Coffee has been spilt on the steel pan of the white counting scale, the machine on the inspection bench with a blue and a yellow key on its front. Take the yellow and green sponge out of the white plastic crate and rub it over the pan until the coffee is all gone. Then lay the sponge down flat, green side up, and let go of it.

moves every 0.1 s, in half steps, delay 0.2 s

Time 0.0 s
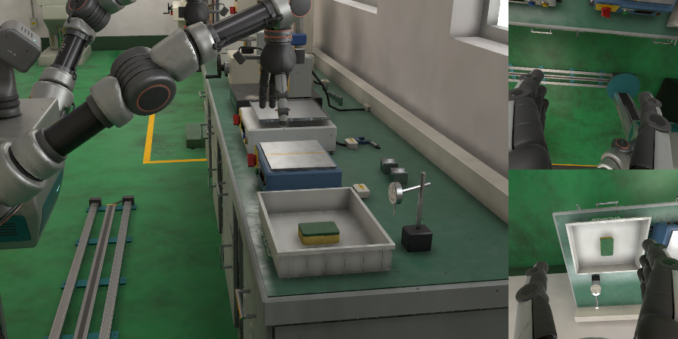C520 R512584574500600500487500599126t500425645i523574647m500574647r477574647e446559534 L457573708500600500512500401126t500576645i523426647m500426647r477426647e376544710

hold
B500500497
B500500489
B500500477
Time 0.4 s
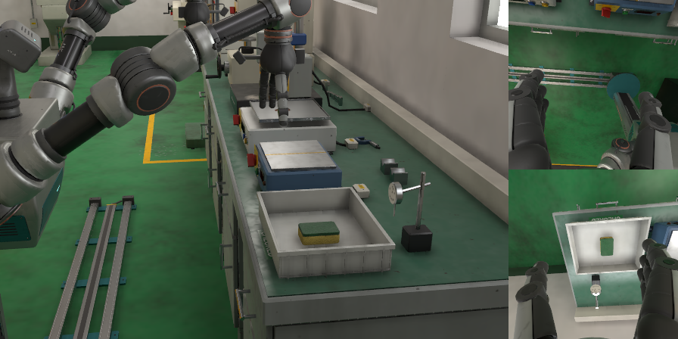C520 R512584574500600500487500599126t500425645i523574647m500574647r477574647e446559534 L457573708500600500512500401126t500576645i523426647m500426647r477426647e376544710

B500500466
B500500456
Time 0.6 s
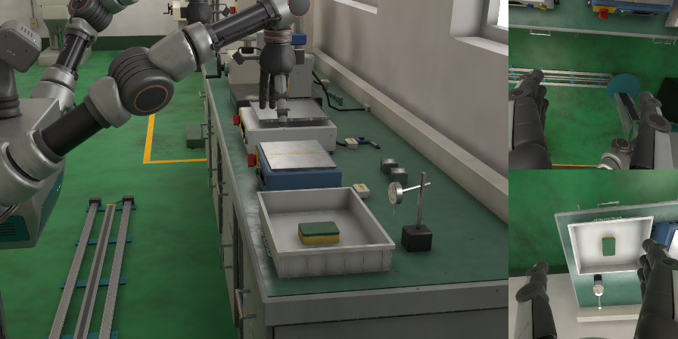C520 R512584572500600500489500599126t500425645i523574647m500574647r477574647e446559533 L458573707500600500511500401126t500576645i523426647m500426647r477426647e378544710

B500500448
B500500440
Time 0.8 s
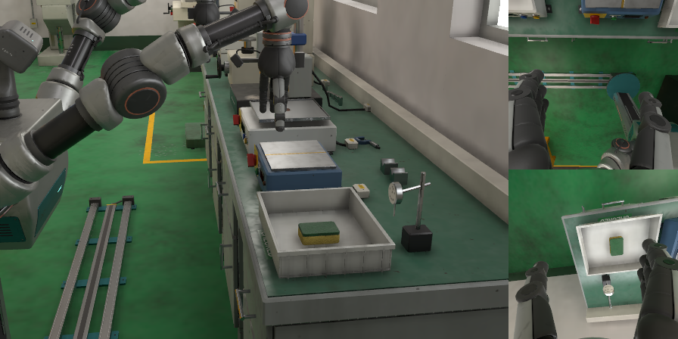C520 R511584560500600500495500600126t500425645i523574647m500574647r477574647e443559528 L467573698500600500504500400126t500576645i523426647m500426647r477426647e384544708

B500500433
B500500428
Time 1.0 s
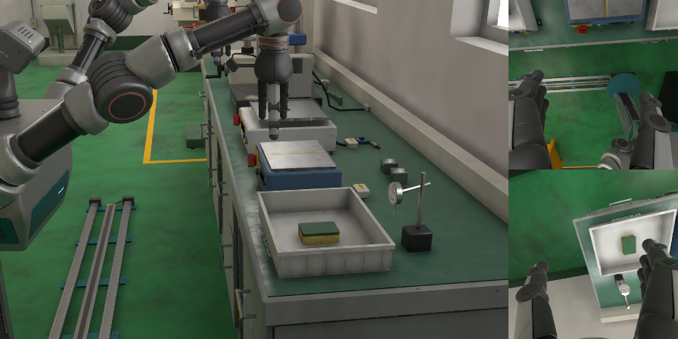C520 R508584546500600500504500600126t500425645i523574647m500574647r477574647e438559520 L476573687500600500496500400126t500576645i523426647m500426647r477426647e394544704

B500500425
B500500423
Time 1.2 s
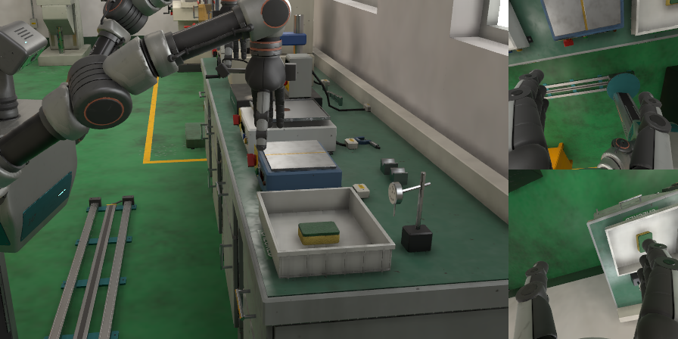C520 R503584529500600500515500599126t500425645i523574647m500574647r477574647e431559511 L486573673500600500485500401126t500576645i523426647m500426647r477426647e406543699

B500500423
B500500426
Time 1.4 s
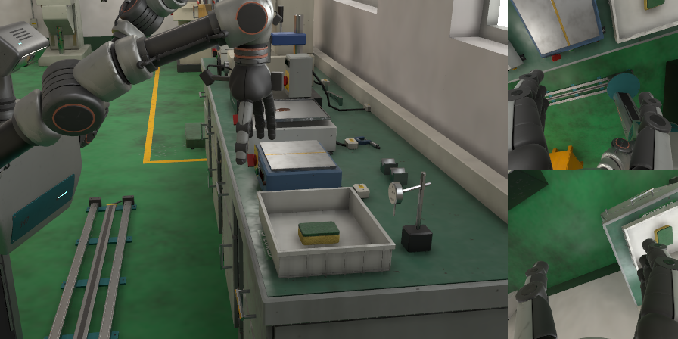C520 R496584510500600500526500596126t500425645i523574647m500574647r477574647e422559501 L496573655500600500473500404126t500576645i523426647m500426647r477426647e419543691

B500500429
B500500434
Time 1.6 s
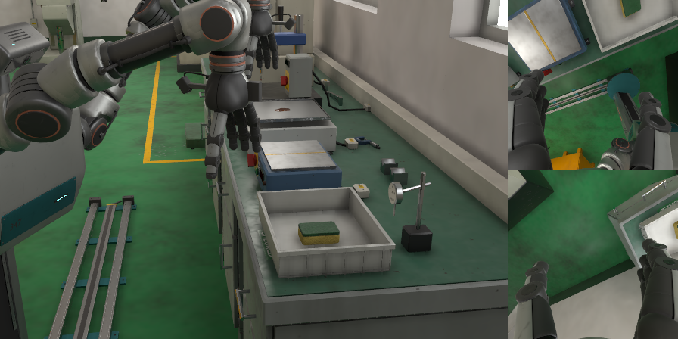C520 R486584493500600500538500593126t500425645i523574647m500574647r477574647e412559493 L504573637500600500462500407126t500576645i523426647m500426647r477426647e432543681

B500500440
B500500448
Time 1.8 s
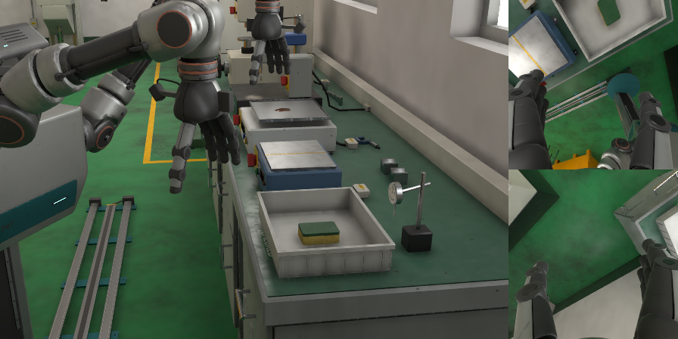C520 R475584478500600500548500588126t500425645i523574647m500574647r477574647e401559486 L508573619500600500452500412126t500576645i523426647m500426647r477426647e442543670

B500500457
B500500467
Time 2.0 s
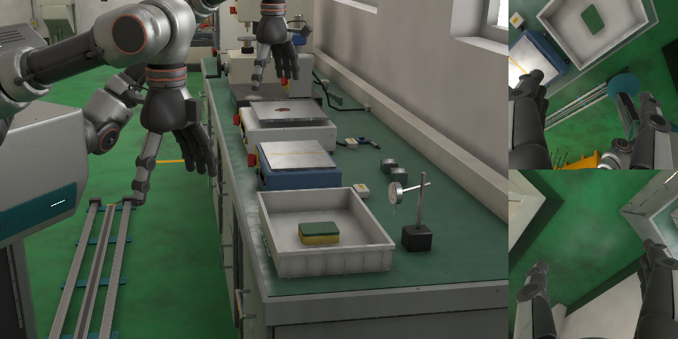C520 R467584469500600500553500584126t500425645i523574647m500574647r477574647e392559481 L510573607500600500446500416126t500576645i523426647m500426647r477426647e450543661

B500500478
B500500489
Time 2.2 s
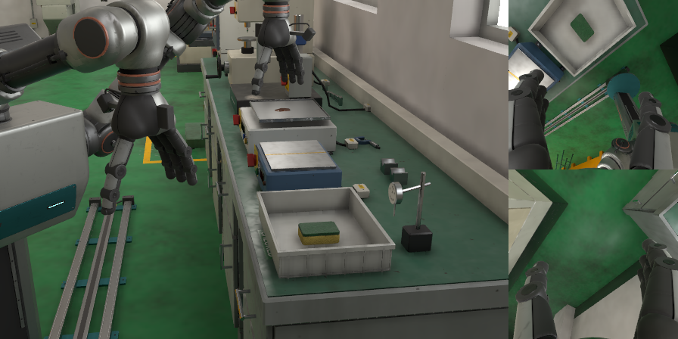C520 R458584459500600500560500580126t500425645i523574647m500574647r477574647e384559478 L512573594500600500439500420126t500576645i523426647m500426647r477426647e455543653

hold
hold
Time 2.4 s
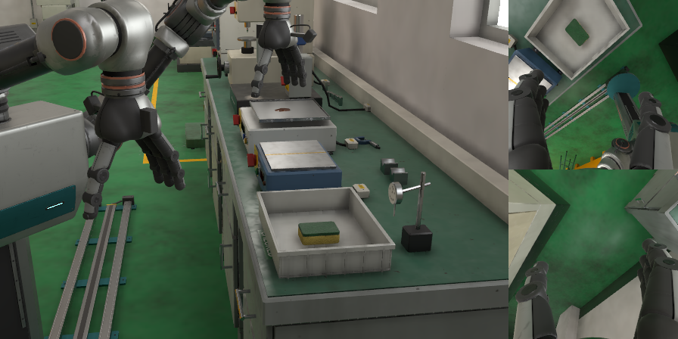C520 R454584456500600500563500578126t500425645i523574647m500574647r477574647e380559476 L512573589500600500437500422126t500576645i523426647m500426647r477426647e457543649

hold
hold
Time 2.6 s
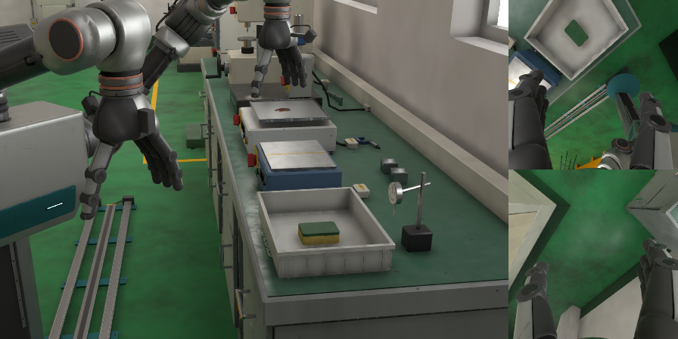C520 R454584456500600500563500578126t500425645i523574647m500574647r477574647e380559476 L512573589500600500437500422126t500576645i523426647m500426647r477426647e458543648

hold
L507522501500492500500t500497500i500503500m500504500r500504500
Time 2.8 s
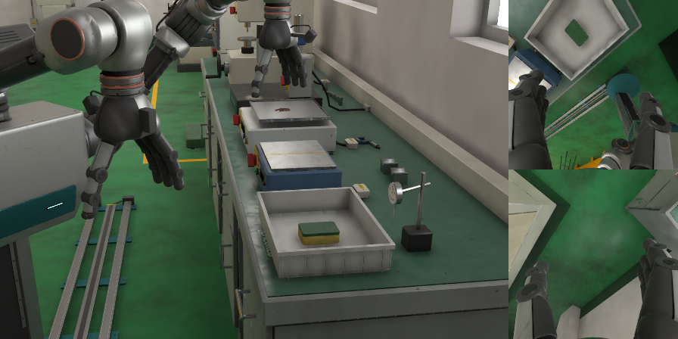C520 R454584456500600500563500578126t500425645i523574647m500574647r477574647e380559476 L512573589500600500437500422126t500576645i523426647m500426647r477426647e458544649

L517548504500484500500t500491500i500509500m500509500r500509500
L526570504500480500500t500488500i500512500m500512500r500512500
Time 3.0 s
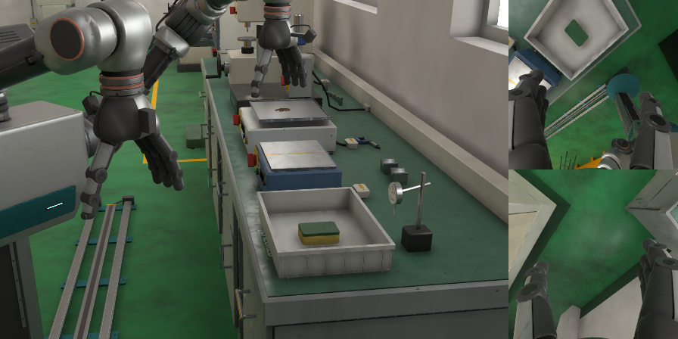C520 R454584456500600500563500578126t500425645i523574647m500574647r477574647e380559476 L512573589500600500438500422126t500576645i523426647m500426647r477426647e458544649

L532584504500476500500t500489500i500511500m500511500r500511500
L532588504500474500500t500492500i500511500m500511500r500511500
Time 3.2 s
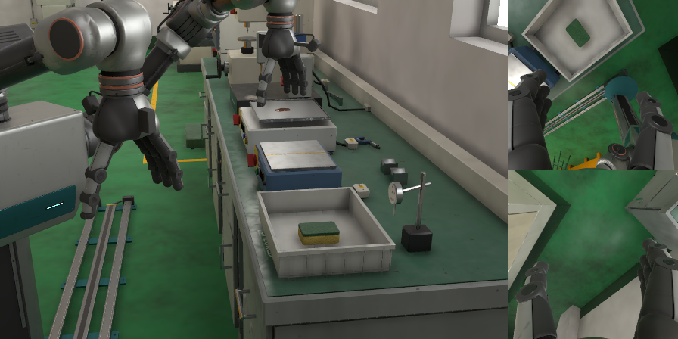C520 R454584456500600500563500578126t500425645i523574647m500574647r477574647e380559476 L514580589500600500444500417120t500570645i523432647m500433647r477433647e459545650

L532588504500474500500t500493500i500510500m500510500r500510500
L532588504500474500500t500494500i500504500m500504500r500504500
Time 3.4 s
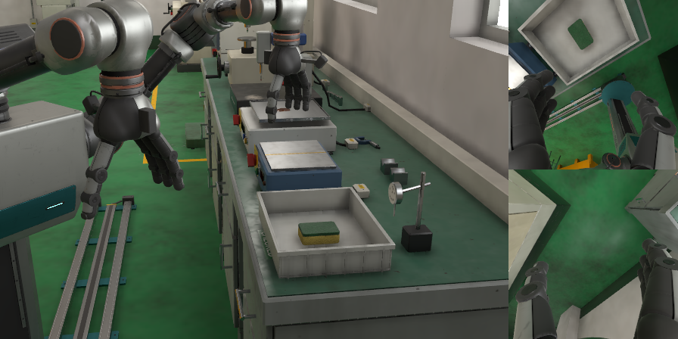C520 R454584456500600500563500578126t500425645i523574647m500574647r477574647e380559476 L518590590500600500452500412106t500564645i523439647m500439647r477439647e461547651

L530588505500474500500t500494500i500504500m500504500r500504500
L532588504499476498500t500501500i500502500m500502500r500502500e524530505
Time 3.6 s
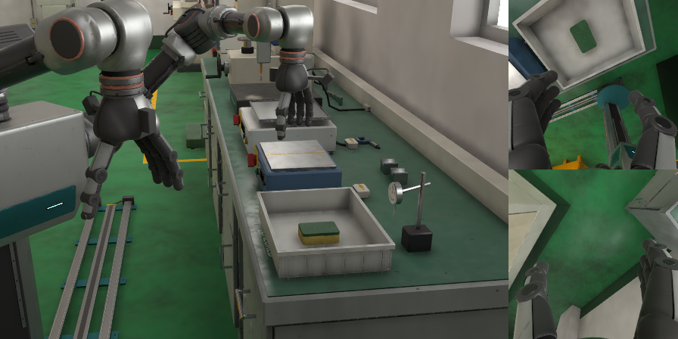C520 R454584456500600500563500578126t500425645i523574647m500574647r477574647e380559476 L522600590500600500461500408097t500560646i523445647m500446647r477446647e463550652

L532588504499476498500t500491501i500508500m500508500r500508500
L531590507500474500500t500499499i500501500m500501500r500501500
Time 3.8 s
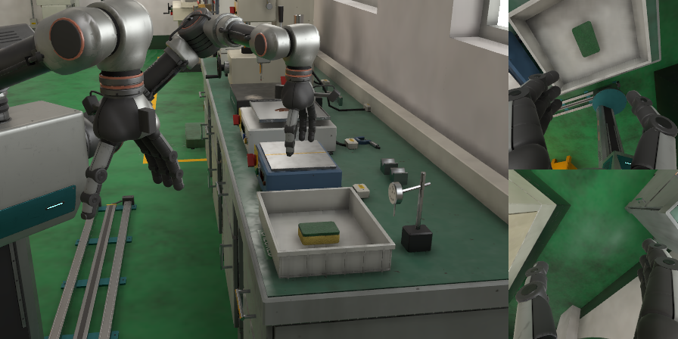C520 R454584456500600500563500578126t500425645i523574647m500574647r477574647e380559476 L525610591499600500470500404093t500557646i523446647m500447647r477447647e465552652

L532588504500474500500t500494500i500502500m500502500r500502500
L532588504499476498500t500499499i500498500m500497500r500497500
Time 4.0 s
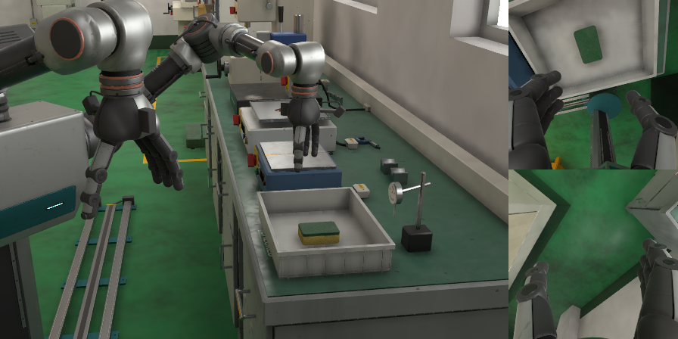C520 R454584456500600500563500578126t500425645i523574647m500574647r477574647e380559476 L529620591499600500480500402088t500555646i523450647m500450647r477450647e468556652

L532586504499476498500
L530582505501476497500
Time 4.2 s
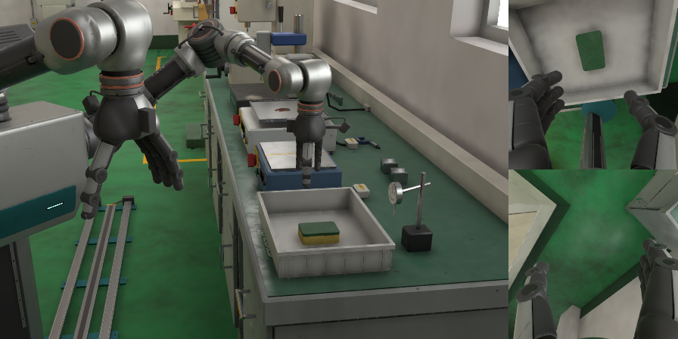C520 R454584456500600500563500578126t500425645i523574647m500574647r477574647e380559476 L532629592499600500489500401086t500554646i523450647m500450647r477450647e471559651

L525572503501478497500
L519556503500480500500
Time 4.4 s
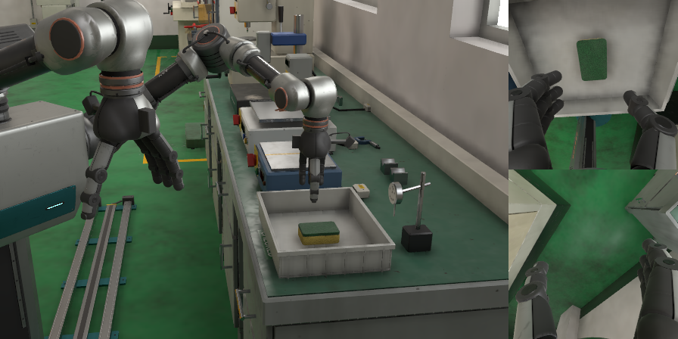C520 R454584456500600500563500578126t500425645i523574647m500574647r477574647e380559476 L536639592499600500499500400087t500553645i523449647m500448647r477448647e474562649

L514540503499484498500
L509520501499492498500
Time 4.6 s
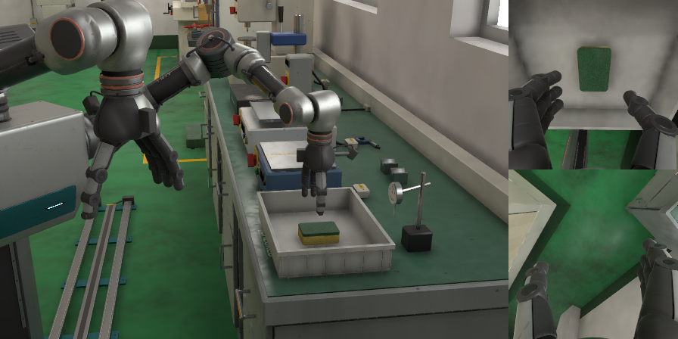C520 R454584456500600500563500578126t500425645i523574647m500574647r477574647e380559476 L538647592500600501507501400087t500553645i523449647m500448647r477448647e476564647

L502506499
hold
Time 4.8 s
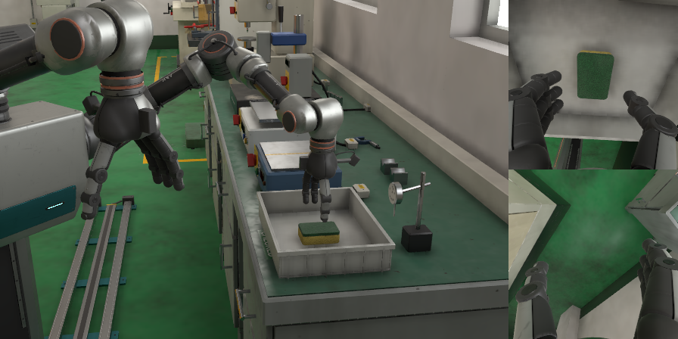C520 R454584456500600500563500578126t500425645i523574647m500574647r477574647e380559476 L540651593500600500512500401087t500553645i523449647m500448647r477448647e478566646

hold
L497520499
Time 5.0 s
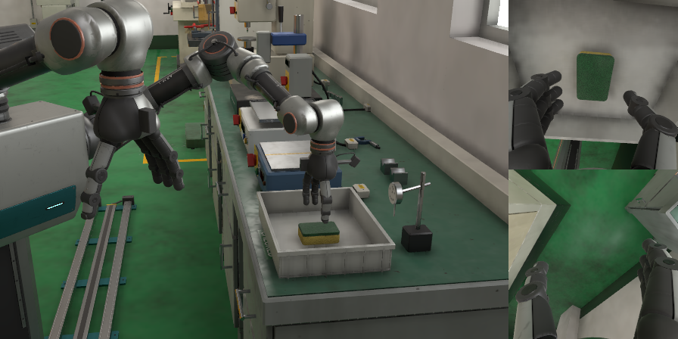C520 R454584456500600500563500578126t500425645i523574647m500574647r477574647e380559476 L540651593500600500513500401087t500553645i523449647m500448647r477448647e478566645

L496544500
L496554500
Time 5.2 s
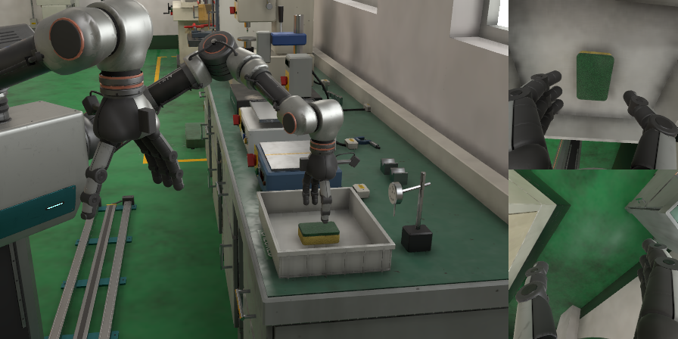C520 R454584456500600500563500578126t500425645i523574647m500574647r477574647e380559476 L540651592500600500513500401087t500553645i523449647m500448647r477448647e478566645

L497554499
L498542501
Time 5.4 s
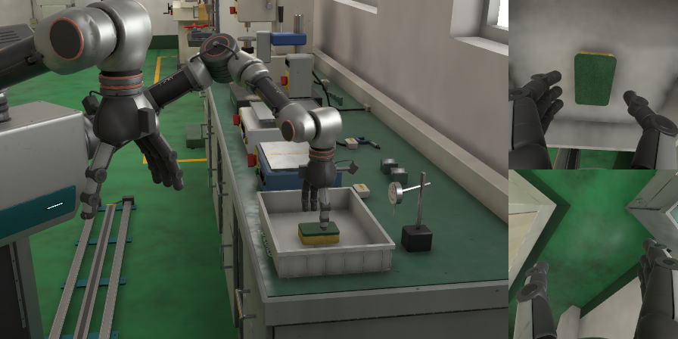C520 R454584456500600500563500578126t500425645i523574647m500574647r477574647e380559476 L539657592500600500513500401087t500553645i523449647m500448647r477448647e479568645

L498528501t500497500i500502500m500502500r500502500
L500516500t500491500i500508500m500508500r500508500
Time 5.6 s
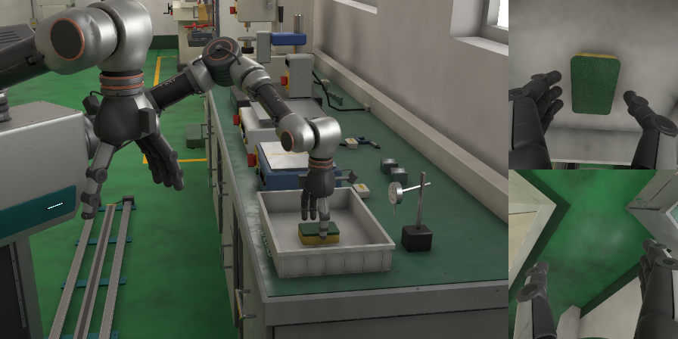C520 R454584456500600500563500578126t500425645i523574647m500574647r477574647e380559476 L539663592500600501513501401087t500553645i523449647m500448647r477448647e480570644

L500508500t500488500i500511500m500511500r500511500
Li500511500m500511500r500511500
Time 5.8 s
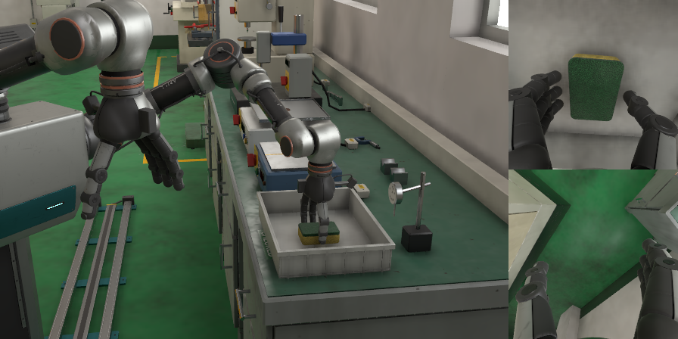C520 R454584456500600500563500578126t500425645i523574647m500574647r477574647e380559476 L539665592500600500512500401086t500552645i523449647m500449647r477449647e481571644

L500500500i500512500m500511500r500511500
Lt500496500i500505500m500505500r500505500
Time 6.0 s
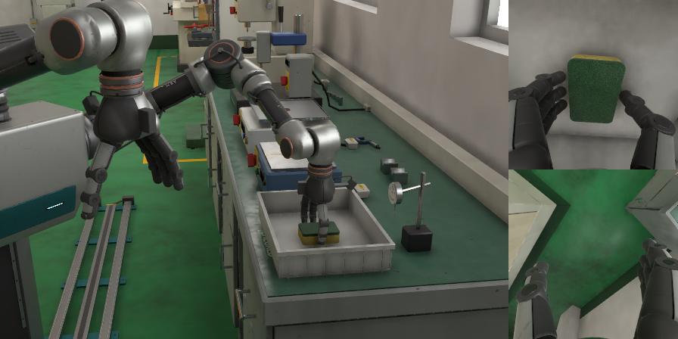C520 R454584456500600500563500578126t500425645i523574647m500574647r477574647e380559476 L539666592500600500513500401075t500547645i523455647m500454647r477454647e481571644

Lt500496500i500505500m500505500r500505500
Li500504500m500505500r500505500
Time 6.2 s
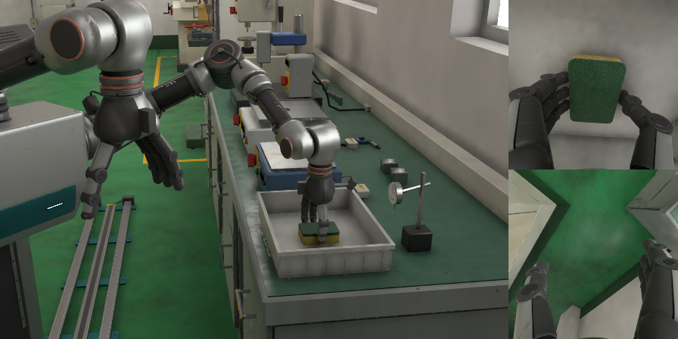C520 R454584456500600500563500578126t500425645i523574647m500574647r477574647e380559476 L539666592500600500513500401063t500542645i523462647m500462647r477462647e481571644

Lt500496500
Lt500495500
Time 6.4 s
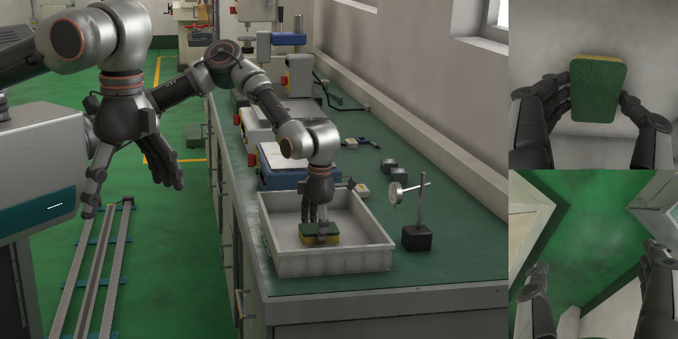C520 R454584456500600500563500578126t500425645i523574647m500574647r477574647e380559476 L539666592500600500513500401061t500542645i523463647m500463647r477463647e481571644

L500492500
L500476500500498500500
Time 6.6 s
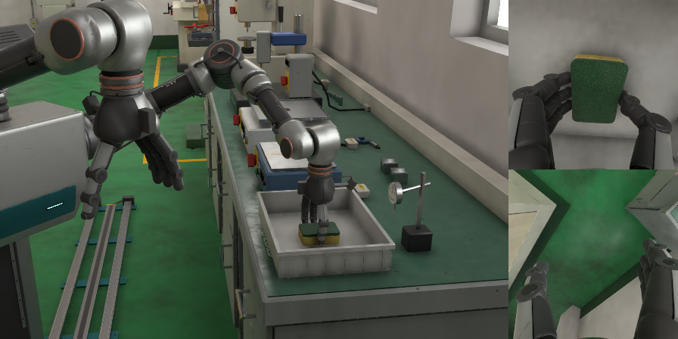C520 R454584456500600500563500578126t500425645i523574647m500574647r477574647e380559476 L539666592500600500513500401059t500541645i523465647m500465647r477465647e481571644

L500456500500496500500t500495499
L500436500500494500500
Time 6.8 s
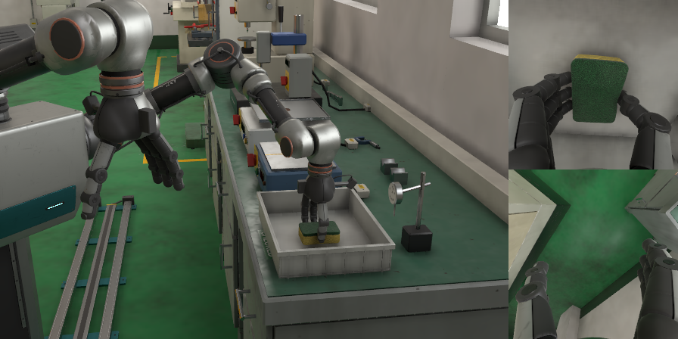C520 R454584456500600500563500578126t500425645i523574647m500574647r477574647e380559476 L539665592500600500513500401057t500540646i523465647m500465647r477465647e481571644

L499418503500494500500t500489498i500506499m500506499r500506499
L499406507500494500500t500479495i500512497m500512497r500512497
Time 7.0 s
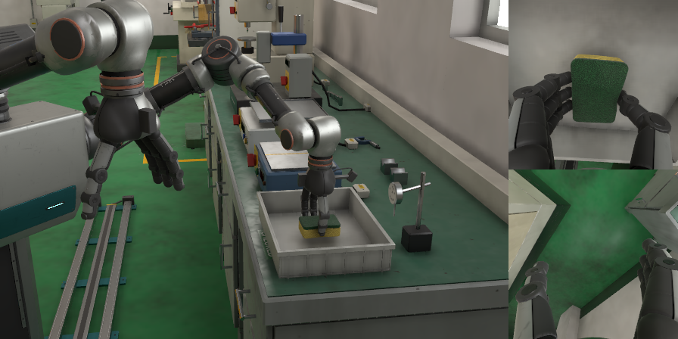C520 R454584456500600500563500578126t500425645i523574647m500574647r477574647e380559476 L539659592500600500515500401056t500539645i523465647m500465647r477465647e480569645

L497406519501494502500t500476494i500514497m500514497r500514497
L494412537501494502500t500482496i500511498m500511498r500511498
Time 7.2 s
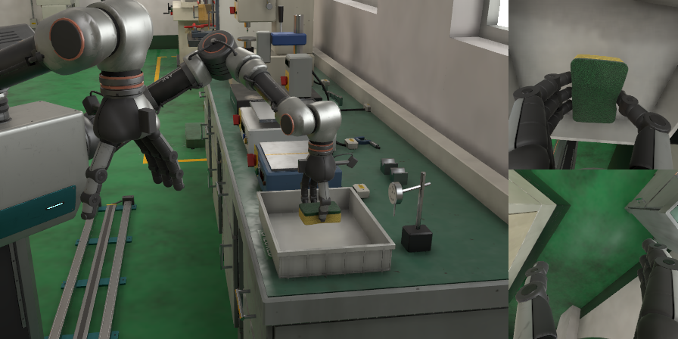C520 R454584456500600500563500578126t500425645i523574647m500574647r477574647e380559476 L539649593500600500517500401052t500537645i523467647m500467647r477467647e477566646

L490426558t500490498m500508499
L486442575500496500500t500495500i500505500m500506500r500505500
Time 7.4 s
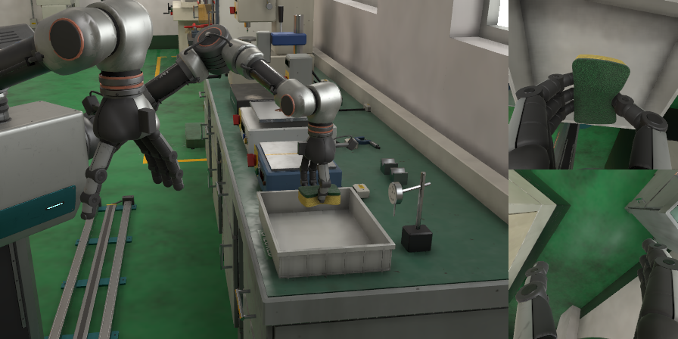C520 R454584456500600500563500578126t500425645i523574647m500574647r477574647e380559476 L538639596500600500519500402038t500528643i523473646m500472646r477472646e475562648

L484458587500494500500t500497500i500503500m500504500
L482470592503494501500t500498500m500503500r500503500
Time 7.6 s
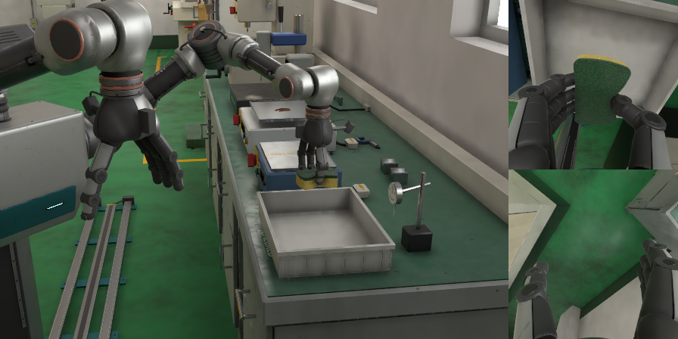C520 R454584456500600500563500578126t500425645i523574647m500574647r477574647e380559476 L537631603500600500521500402036t500527643i523474646m500474646r477473646e471560653

L481476595503494501500t500498500i500502500r500503500
L484480596503494501500t500498500m500502500
